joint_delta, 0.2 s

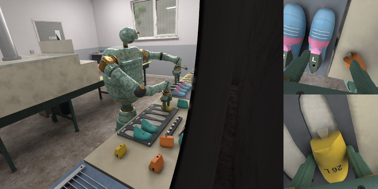R joints 61 1 -84 80 88 -107 116, 398 58 30, 0 0 -100, 8 100 0, 56. L joints 51 79 -54 119 113 -105 72, 373 394 170, 0 0 -100, 3 -100 0, 73. Torso joints 363. Base. Camera 853 -1027 625, -51 78 -37, 85 52 -6

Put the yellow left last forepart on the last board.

R508502501510513490510515 B500500500
